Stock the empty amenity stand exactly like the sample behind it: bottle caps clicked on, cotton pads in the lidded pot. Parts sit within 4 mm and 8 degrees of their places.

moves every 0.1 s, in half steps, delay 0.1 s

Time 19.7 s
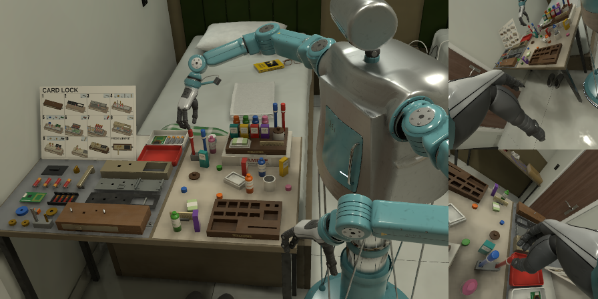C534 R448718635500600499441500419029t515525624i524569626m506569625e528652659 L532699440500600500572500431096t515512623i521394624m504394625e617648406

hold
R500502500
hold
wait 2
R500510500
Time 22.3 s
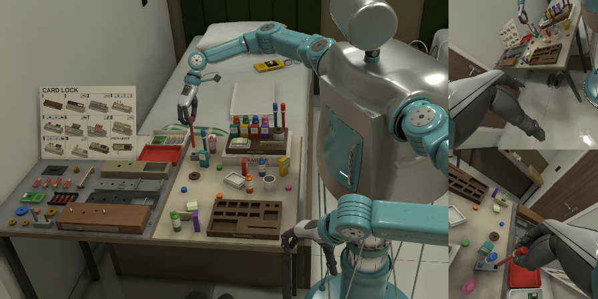C534 R451711632499600499445499417011t515531624i525557626m506558625e532649662 L532699440500600500572500431096t515512623i521394624m504394625e617648406

R560458434493474501500t501506499
R566472426493470501500
R568482422493468501500
R569490420492466498500
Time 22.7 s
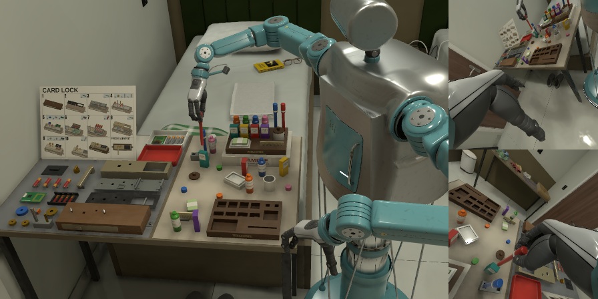C534 R466702615498600495465495407011t515532624i525557626m506558625e538645665 L532699440500600500572500431096t515512623i521394624m504394625e617648406

R570498421492466498500
R570502421492466498500
R569506420492468498500
R569510420492468498500
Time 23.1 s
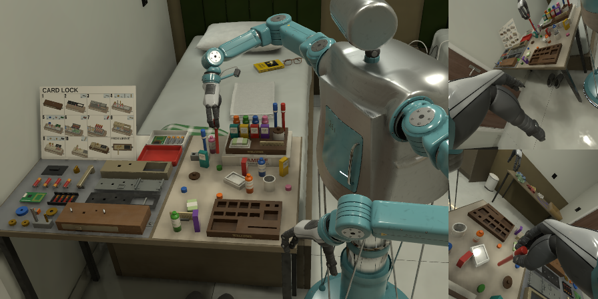C534 R479702600501600491486491401011t515532624i525557626m506558625e538645665 L532699440500600500572500431096t515512623i521394624m504394625e617648406

R569514420492468498500
R568518422493468496500
R568522422493466496500
R565524423493466496500
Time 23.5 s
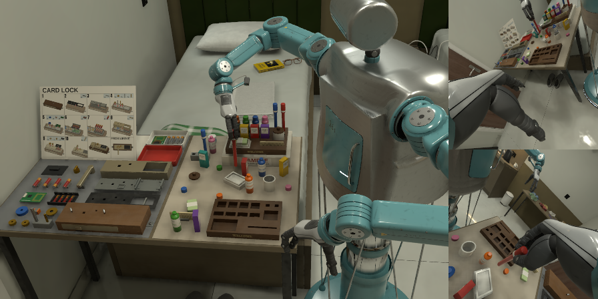C534 R493705583505599486509486401011t515532624i525557626m506558625e533649662 L532699440500600500572500431096t515512623i521394624m504394625e617648406

R564528425493468496500e455524473
R564530425493470496500
R562532428495474497500
R561538432496480498500
